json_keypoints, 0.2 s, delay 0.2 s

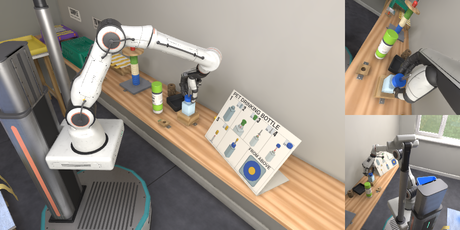R 535 244 157, 2 1 -100, -45 89 0, 49, tips 22 31 176, 33 102 178, 9 102 178, -14 57 93, -31 56 84. Base. Camera 467 -821 838, -2 80 -60, 100 2 0
{"arm": {"points": [532.5, 243.6, 276.8, 550.4, 213.4, 156.9, 519.4, 275.5, 156.7], "thumb": [21.5, 31.0, 176.4], "index": [33.5, 101.8, 177.6], "middle": [9.0, 101.5, 177.8], "ring": [-13.8, 57.2, 93.4], "little": [-30.5, 55.5, 84.3]}, "base": [0.0, 0.0, 0.000]}

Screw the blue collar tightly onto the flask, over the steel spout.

{"arm": {"points": [534.5, 244.7, 274.7, 556.5, 225.3, 154.7, 512.0, 263.2, 154.7], "thumb": [21.5, 36.0, 176.4], "index": [33.5, 96.8, 177.6], "middle": [9.0, 93.8, 177.8], "ring": [-13.8, 57.3, 93.5], "little": [-30.4, 55.6, 83.9]}, "base": [0.1, -0.1, 0.000]}
